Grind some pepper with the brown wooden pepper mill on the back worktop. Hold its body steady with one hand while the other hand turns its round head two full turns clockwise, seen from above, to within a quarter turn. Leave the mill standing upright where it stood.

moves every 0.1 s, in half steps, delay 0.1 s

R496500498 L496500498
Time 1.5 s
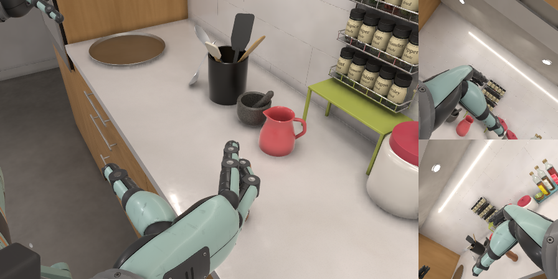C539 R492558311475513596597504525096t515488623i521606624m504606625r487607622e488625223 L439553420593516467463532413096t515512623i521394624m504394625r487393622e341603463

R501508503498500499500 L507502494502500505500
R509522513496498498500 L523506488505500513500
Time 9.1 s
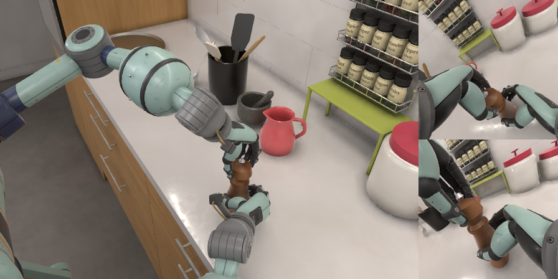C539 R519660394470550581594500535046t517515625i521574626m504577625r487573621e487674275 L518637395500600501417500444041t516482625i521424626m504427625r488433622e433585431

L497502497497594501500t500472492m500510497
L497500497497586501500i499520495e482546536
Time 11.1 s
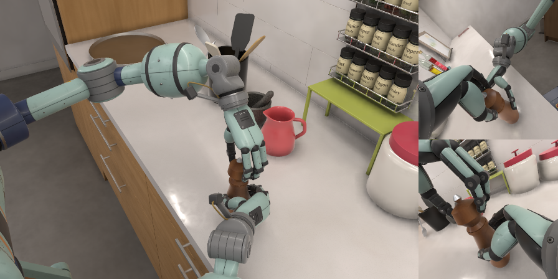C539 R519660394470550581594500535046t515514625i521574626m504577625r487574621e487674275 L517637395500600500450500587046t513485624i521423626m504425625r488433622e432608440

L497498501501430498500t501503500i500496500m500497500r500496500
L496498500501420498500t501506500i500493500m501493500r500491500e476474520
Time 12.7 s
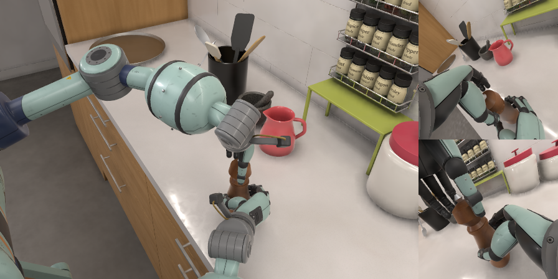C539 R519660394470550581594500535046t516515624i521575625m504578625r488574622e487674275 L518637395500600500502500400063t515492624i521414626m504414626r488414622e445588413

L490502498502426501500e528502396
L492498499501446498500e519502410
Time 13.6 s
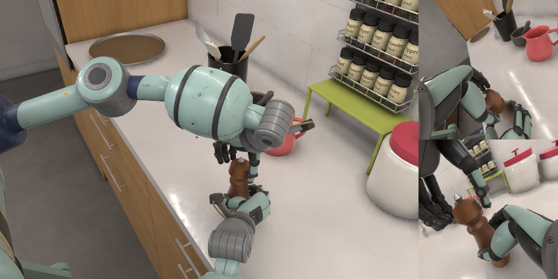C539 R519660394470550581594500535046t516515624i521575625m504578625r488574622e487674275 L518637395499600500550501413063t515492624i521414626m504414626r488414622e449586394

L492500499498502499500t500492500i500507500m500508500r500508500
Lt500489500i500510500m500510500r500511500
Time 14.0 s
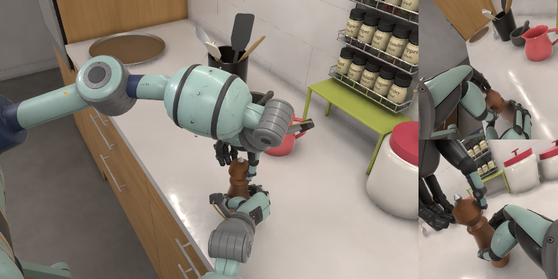C539 R519660394470550581594500535046t516515624i521575625m504578625r488574622e487674275 L518637395500600500549500413046t515484625i521422626m504423626r488423622e449586395

L492500499500502500500i500501500m500501500r500505500
L492502499500506500500t501486497i499507498m500503498
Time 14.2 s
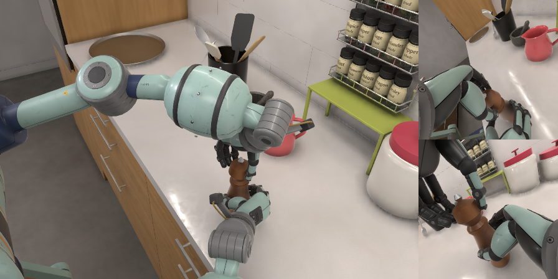C539 R519660394470550581594500535046t516515624i521575625m504578625r488574622e487674275 L518637395500600500549500413045t515485625i521424626m504425626r488428622e449586395

L494502499500528500500t502471493i499514496m500506497r500502500e502518519
L496500500500554500500t503463489i499520495m500510497e496516548
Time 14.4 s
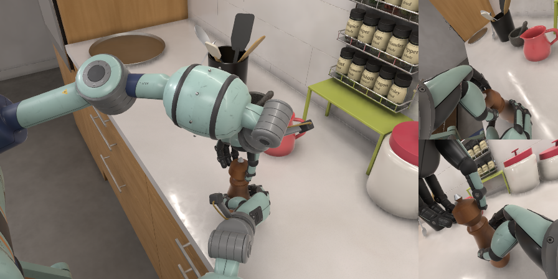C539 R519660394470550581594500535046t516515624i521575625m504578625r488574622e487674275 L518637395500600500545500410043t516483624i521424625m504425625r488430622e449585395

L496500500500572500500t501466490e491524568
L496498500500588500500t501466489i500522495m500512497r500502500
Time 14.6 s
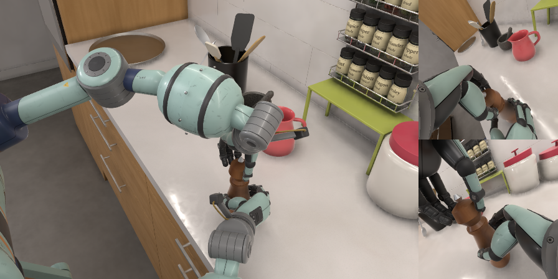C539 R519660394470550581594500535046t516515624i521575625m504578625r488574622e487674275 L518637395500600500523500403042t517481624i521424625m504425625r488430622e447585401

L497500501500598500500
L498500499500606500500m501512497
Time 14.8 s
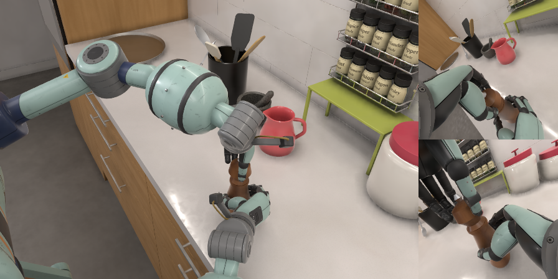C539 R519660394470550581594500535046t516515624i521575625m504578625r488574622e487674275 L518637395500600500489500401041t517481624i521424625m503425625r488431622e445585411

L496500498500610500500
L496500500500612500500
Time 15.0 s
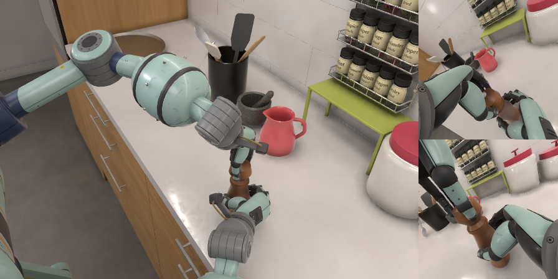C539 R519660394470550581594500535046t516515624i521575625m504578625r488574622e487674275 L518637395500600500451500413041t517481624i521424625m504425625r488432622e440584420

L497500501499612502500
L498500499499602502500e459534565
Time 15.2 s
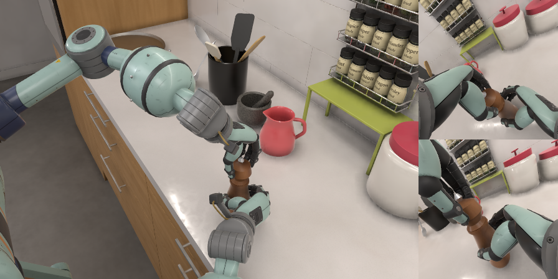C539 R519660394470550581594500535046t516515624i521575625m504578625r488574622e487674275 L518637395500600501420500441041t517481624i522424625m504425625r488432622e434585430

L498500499498594499500t500467489
L496500498498588499500
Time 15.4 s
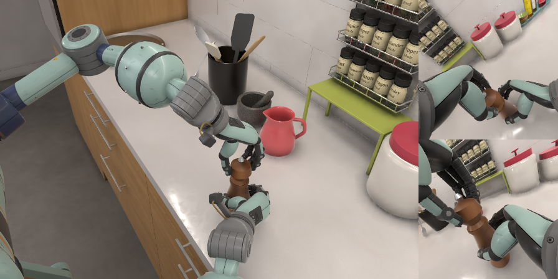C539 R519660394470550581594500535046t516515624i521575625m504578625r488574622e487674275 L518637395500600501404500473041t517481624i522424625m504425625r488432622e429587438

L498500499498584499500
L498500499497578501500
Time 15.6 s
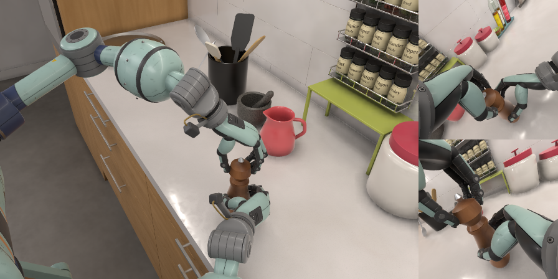C539 R519660394470550581594500535046t516515624i521575625m504578625r488574622e487674275 L518637395500600501400500505041t516481624i522424625m504425626r488432622e425591443

L498500499499576502500
Rt499537489m500489498 L499500497500576500500
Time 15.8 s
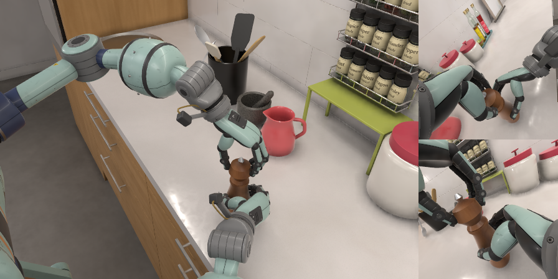C539 R519660394470550581594500535046t516515624i521575625m504578625r488574622e487674275 L518637395500600500406500533041t516481624i522424625m504425626r488432622e424596445

L497500497500580500500e538562475
L496500498500580500500
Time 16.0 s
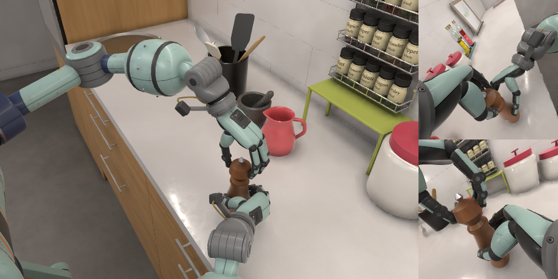C539 R519660394470550581594500535046t516515624i521575625m504578625r488574622e487674275 L518637395500600500419500558041t516481624i522424625m504425626r488432622e425600445

L496500498500580500500t500467490
L497500497500554500500
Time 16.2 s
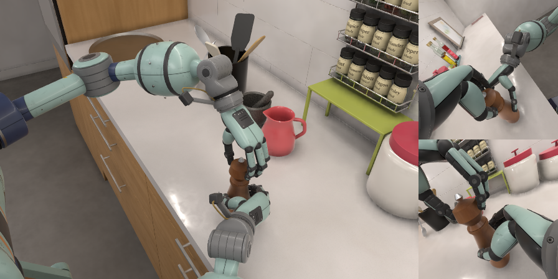C539 R519660394470550581594500535046t516515624i521575625m504578625r488574622e487674275 L518637395500600500440500580041t516481624i522424625m504425626r488432622e429606443

hold
hold
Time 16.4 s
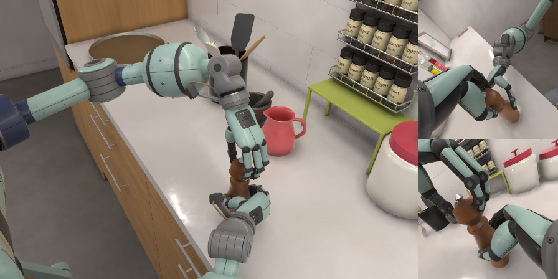C539 R519660394470550581594500535046t516515624i521575625m504578625r488574622e487674275 L518637395500600499453500588041t515481624i522424625m504425626r488432622e432607439

Lt500469491i499521495
Lt500474493i499517496m501510497
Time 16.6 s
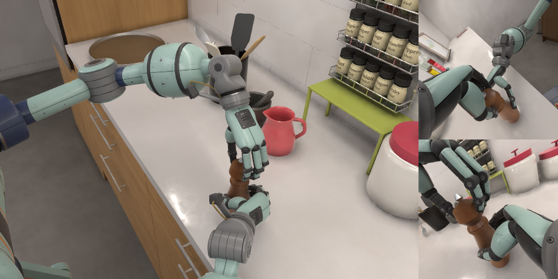C539 R519660394470550581594500535046t516515624i521575625m504578625r488574622e487674275 L518637395500600500453500588041t515481624i522424625m504425626r488432622e432607439

Lt500490498i500507499m500504499
L496500498500498500500t501500500i500499500m500499500
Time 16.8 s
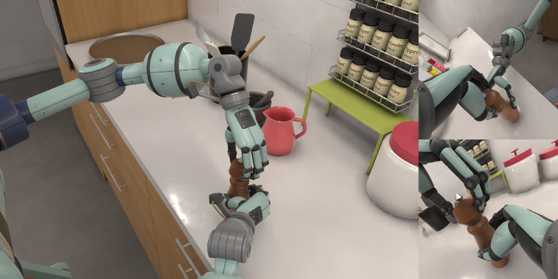C539 R519660394470550581594500535046t516515624i521575625m504578625r488574622e487674275 L518637395500600500453500588042t515481624i522424625m504425626r488432622e432607439

L496500498500494500500t500501500r500499500
L496500498501488498500i500499500m500499500r500498500
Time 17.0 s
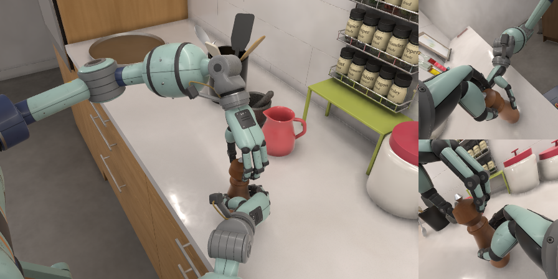C539 R519660394470550581594500535046t515515624i521575625m504578625r488574622e487674275 L518637395500600500452500588044t515483624i522423625m504424626r488432622e432607439

L498498499501462498500i500499500m500499500
L498498499500434500500t500501500i500497500m500497500r500497500
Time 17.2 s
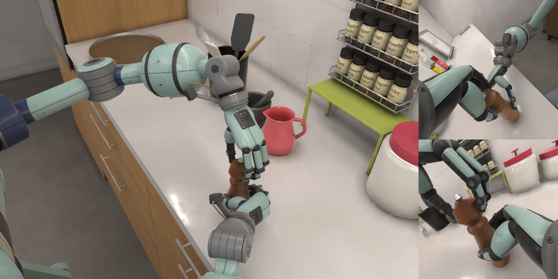C539 R519660394470550581594500535046t515515624i521575625m504578626r488574622e487674275 L518637395500600500446500584046t515484624i522423625m504423626r488431622e431607440

L496498498500422500500t501506500i500493500m500494500r500492500
L495496498500422500500t501510500i499490500m500492500r500488500e488468508
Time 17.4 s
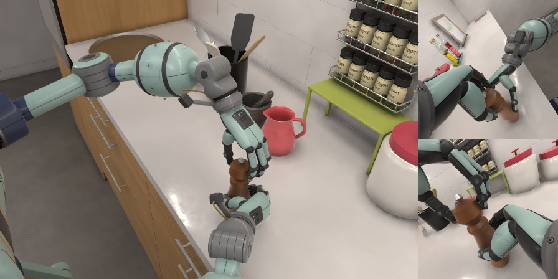C539 R519660394470550581594500535046t515515624i521575625m504578626r488574622e487674275 L518637395500600500425500566048t515485624i522421625m504422626r488429622e428606443

L496498498500424500500t500508500m500493500r500487500
L496498498500422500500t500504500i499497500m500496500r500491500
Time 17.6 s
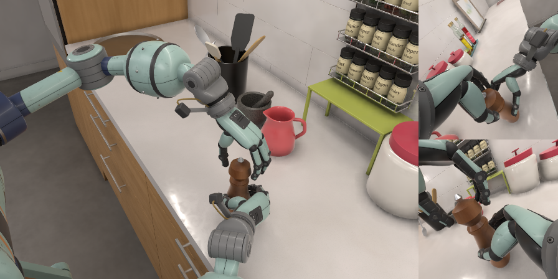C539 R519660394470550581594500535046t515515624i521575625m504578626r488574622e487674275 L518637395500600501409499542060t516491624i521414626m504417626r488421622e425602445

L497498497500420500500i500501500e518484480
L497498497500418500500t500499500i500502500
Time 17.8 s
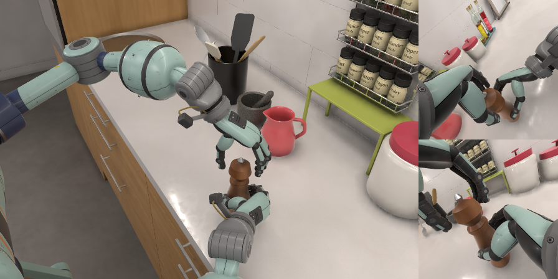C539 R519660394470550581594500535046t515515624i521575625m504578626r488574622e487674275 L518637395500600501401499515065t515493624i521412626m504414626r488415622e424598445

L497500497501412498500
L497498497501404498500
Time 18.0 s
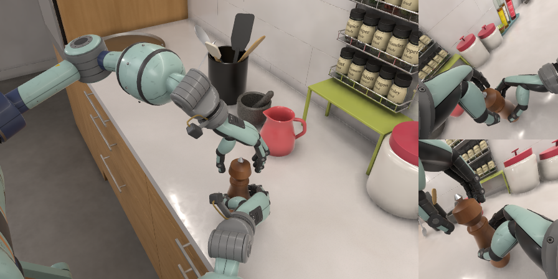C539 R519660394470550581594500535046t515515624i521575625m504578626r488574622e487674275 L518637395499600500401499483063t515492624i521414626m504414626r488415622e426595443

L499498497498398499500e556482429
L499498497500392500500
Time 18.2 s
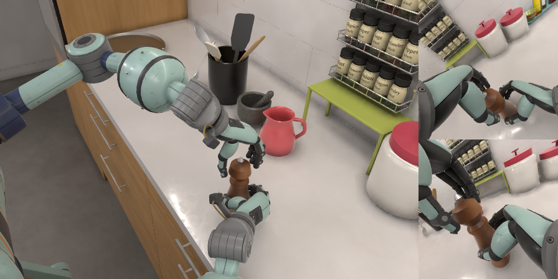C539 R519660394470550581594500535046t515515624i521575625m504578626r488574622e487674275 L518637395500600500414500449063t515492624i521414626m504414626r488415622e430592438

L497498497500388500500
L495500496500388500500e559496395
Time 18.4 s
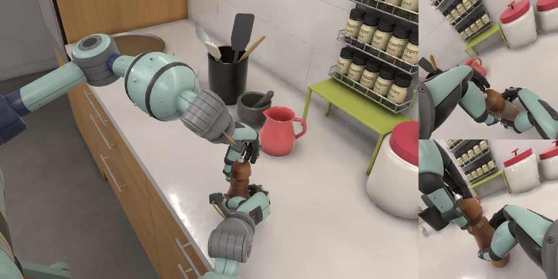C539 R519660394470550581594500535046t515515624i521575625m504578626r488574622e487674275 L518637395500600500441500419063t515492624i521414626m504414626r488415622e436589430

L495500496500392500500
L497498497500398500500e548520394
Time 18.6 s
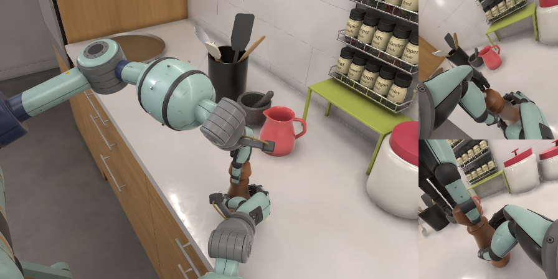C539 R519660394470550581594500535046t515515624i521575625m504578626r488574622e487674275 L518637395500600500479500402063t515492624i521414626m504414626r488414622e442588420

L495502498499410502500e538516397
L492504499502422501500e528504396
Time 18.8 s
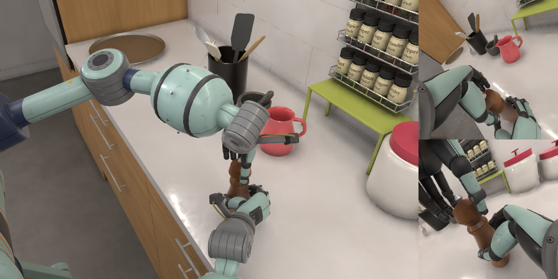C539 R519660394470550581594500535046t515515624i521575625m504578626r488574622e487674275 L518637395500600500516500401063t515492624i521414626m504414626r488414622e446589410

L490500498503440499500e522502404
L492494499501468498500e514510436
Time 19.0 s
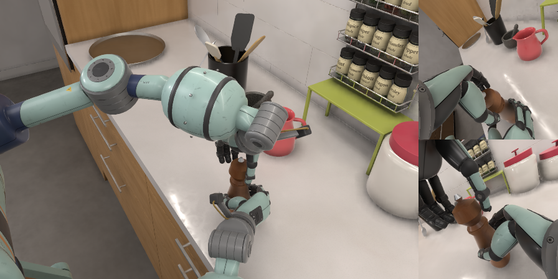C539 R519660394470550581594500535046t515515624i521575625m504578626r488574622e487674275 L518638395499600500542501409063t515492624i521414626m504414626r488414622e449588400

hold
hold
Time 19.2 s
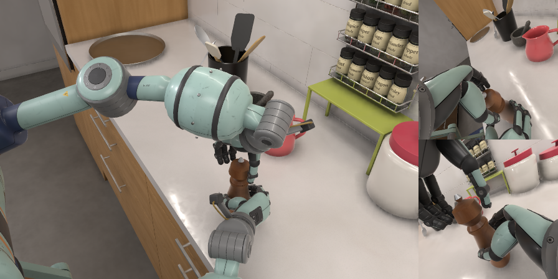C539 R519660394470550581594500535046t515515624i521575625m504578626r488574622e487674275 L518637395500600500550500413063t515492624i521414626m504414626r488414622e449586394

hold
hold
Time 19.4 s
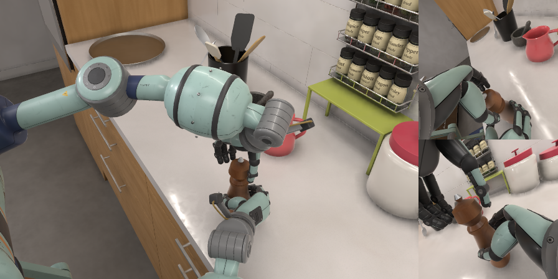C539 R519660394470550581594500535046t515515624i521575625m504578626r488574622e487674275 L518637395500600500550500413063t515492624i521414626m504414626r488414622e449586394

Lt500499500m500501500
L492502499500502500500t500495500i500504500m500504500r500504500
Lt500492500i500507500m500508500r500507500
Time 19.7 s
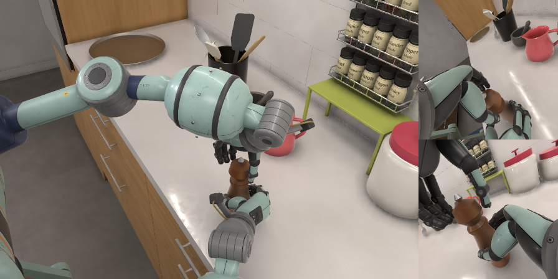C539 R519660394470550581594500535046t515515624i521575625m504578626r488574622e487674275 L518637395500600500550500413063t515492624i521414626m504414626r488414622e449586394

L492500499t500489500i500510500m500510500r500510500
Lt500489500i500511500m500511500r500511500
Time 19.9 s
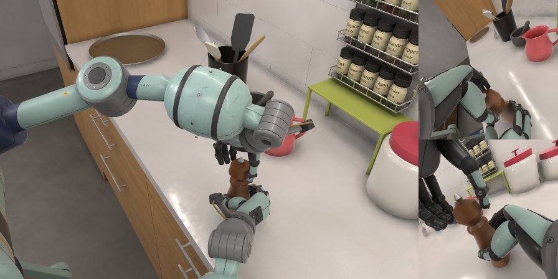C539 R519660394470550581594500535046t515515624i521575625m504578626r488574622e487674275 L518637395500600500549500413056t515488624i521417626m504418626r488418622e449586394

L492500499500502500500t500499500i500505500m500506500r500505500
Lt500501500i500501500m500501500r500505500
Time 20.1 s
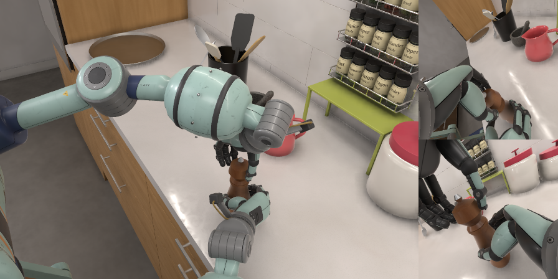C539 R519660394470550581594500535046t515515624i521575625m504578626r488574622e487674275 L518637395500600500549500413045t515484624i521423626m504424626r488424622e449586394

L492500499500506500500t500487498i500507499m500503499r500503500
L494502499500528500500t502472494i500514497m500507498e502518521
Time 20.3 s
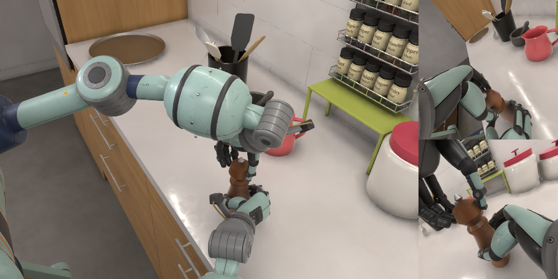C539 R519660394470550581594500535046t515515624i521575625m504578626r488574622e487674275 L518637395500600500548501412046t516485625i521424626m504425626r488427622e449586395

L496500498500554500500t502463489i499520495m500510496e495518550
L496500500498572499500t502466490e493522569
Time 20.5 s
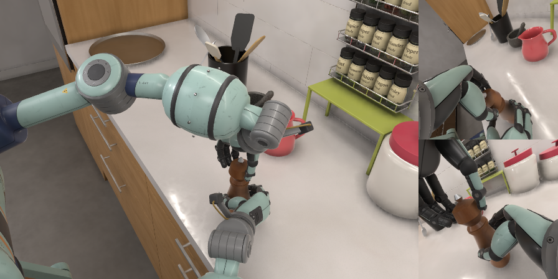C539 R519660394470550581594500535046t515515624i521575625m504578626r488574622e487674275 L518637395500600501540501408043t516483624i521424626m504425626r488429622e448585398

L497500501498586499500t502465489i499523494m501513496r500503500
L497500501500598500500t501465489
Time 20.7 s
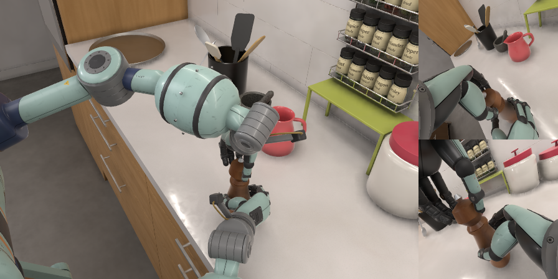C539 R519660394470550581594500535046t515515624i521575625m504578626r488574622e487674275 L518637395500600500515500401041t516481624i521424625m503426625r488430622e446586406

L497500501500606500500
L496500498499610502500
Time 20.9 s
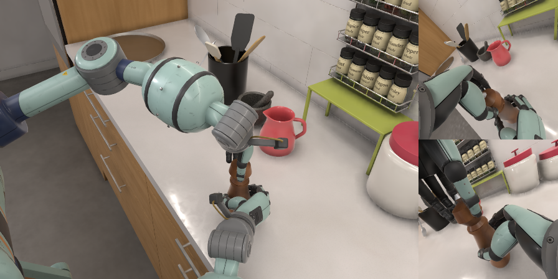C539 R519660394470550581594500535046t515515624i521575625m504578626r488574622e487674275 L518637395500600500479500402041t516481624i521425625m503426625r488432622e442584415

L498500499499614502500
L498500499500612500500
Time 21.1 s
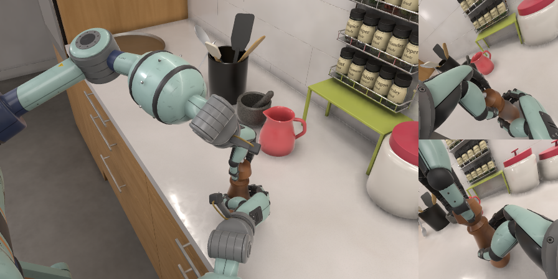C539 R519660394470550581594500535046t515515624i521575625m504578626r488574622e487674275 L518637395500600500442500418041t516481624i521425625m504426625r488432622e437584425

L496500500500602500500t500466490i500522495m501512497e459534565
L496500498499596502500
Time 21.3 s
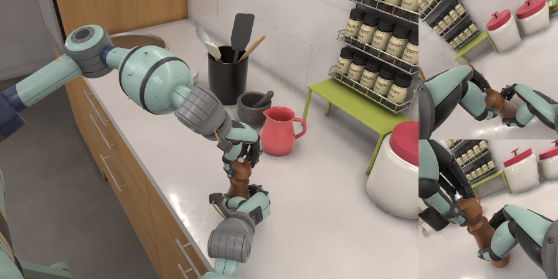C539 R519660394470550581594500535046t515515624i521575625m504578626r488574622e487674275 L518637395500600501414500449041t516481624i521425625m504426625r488433622e431586434

L499500497497588501500t500468490i499521495
L498500499497582501500t500469491i499520495m501512497
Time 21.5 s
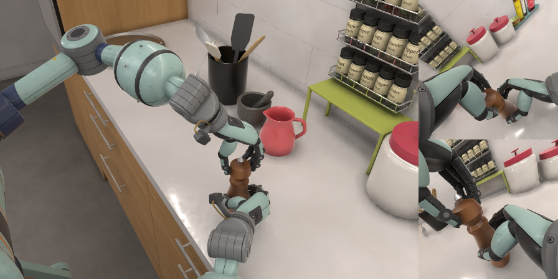C539 R519660394470550581594500535046t515515624i521575625m504578626r488574622e487674275 L518637395500600501402500482041t516481624i522425626m504426626r488433622e426589440

L498500499498578499500t500470492m501511497
L498500499498578499500t500471492i499519496
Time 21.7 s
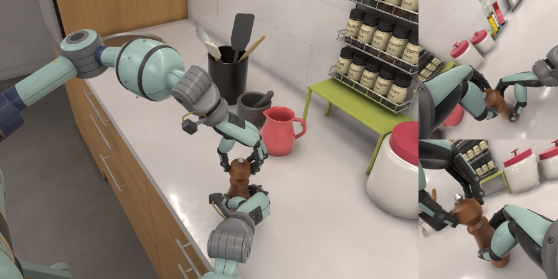C539 R519660394470550581594500535046t515515624i521575625m504578626r488574622e487674275 L518637395500600501401500513041t516481624i521425626m504426626r488433622e424593444

L496500498499576502500
L497500497500578500500t500472492e538558475
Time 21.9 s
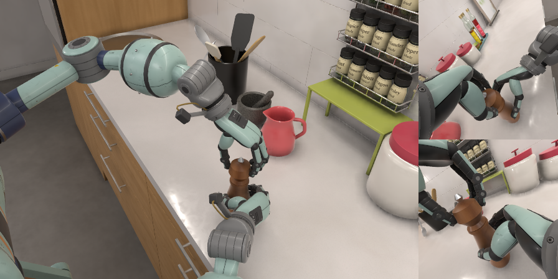C539 R519660394470550581594500535046t515515624i521575625m504578626r488574622e487674275 L518637395500600500408500540041t516481624i522425626m504426626r488433622e424598446

L497500497500580500500
L496500498500580500500
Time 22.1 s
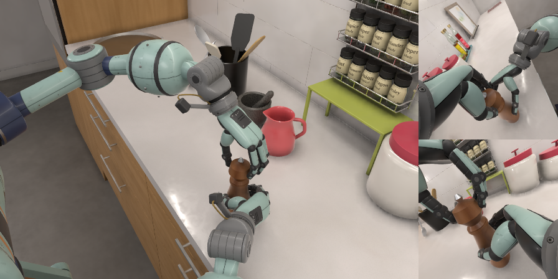C539 R519660394470550581594500535046t515515624i521575625m504578626r488574622e487674275 L518637395500600500423500564041t516481624i521424626m504426626r488433622e426603444

L496500498500554500500
Lt500470492
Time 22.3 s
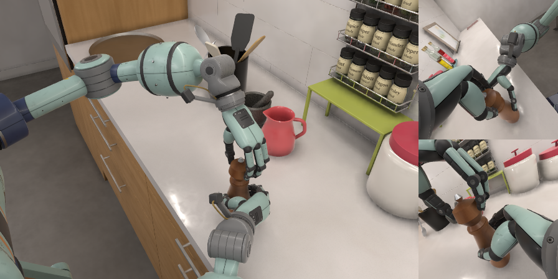C539 R519660394470550581594500535046t515515624i521575625m504578626r488574622e487674275 L518637395500600499446500584041t516481624i521425626m504426626r488433622e431607441

L495500498503504499500
hold
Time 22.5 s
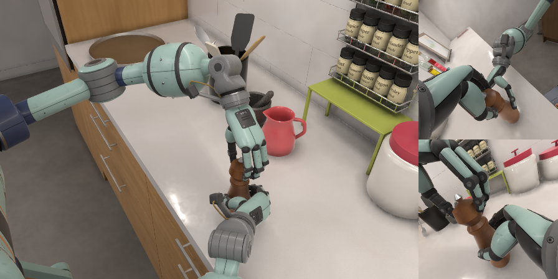C539 R519660394470550581594500535046t515515624i521575625m504578626r488574622e487674275 L518637395500600499453501588042t515482624i521425626m504426626r488433622e432607439

hold
Ri500479495m501489497r500494499 L498500499500498500500t501477495i499515497m500509498
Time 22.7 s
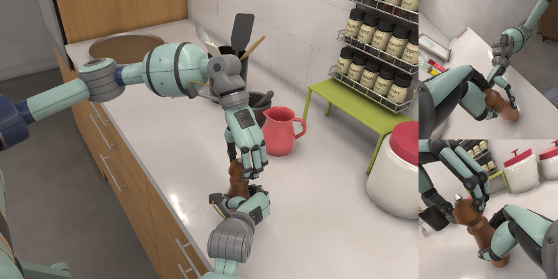C539 R519660394470550581594500535046t515515624i521575625m504578626r488574622e487674275 L518637395500600500454500589041t515481624i521425626m504425626r488433622e432607439

L498500499500496500500t500492499i500505499m500503499
L496500498502494501500t500501500i500499500m500499500
